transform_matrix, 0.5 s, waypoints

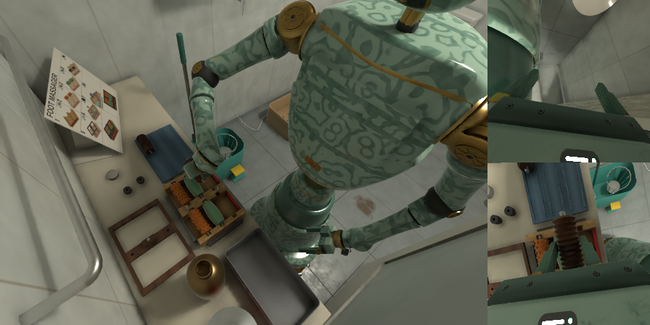R 396 -292 870, 0 -47 -88, -100 6 -3, 42. L 175 135 635, 46 -61 -64, 89 29 36, 110. Base. Camera 602 141 1606, -41 -39 -83, -75 66 6
right matrix: -0.067 -0.998 0.003 0.396 -0.880 0.058 -0.471 -0.292 0.469 -0.034 -0.882 0.870; gripper: 0.042
left matrix: 0.034 0.889 0.456 0.175 0.735 0.287 -0.615 0.135 -0.677 0.356 -0.643 0.635; gripper: 0.110
base: 0.000 0.000 0.000

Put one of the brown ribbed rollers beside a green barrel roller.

right matrix: -0.057 -0.998 -0.034 0.383 -0.856 0.066 -0.512 -0.147 0.513 0.000 -0.858 0.862; gripper: 0.028
left matrix: 0.035 0.889 0.457 0.175 0.734 0.287 -0.615 0.135 -0.678 0.357 -0.643 0.635
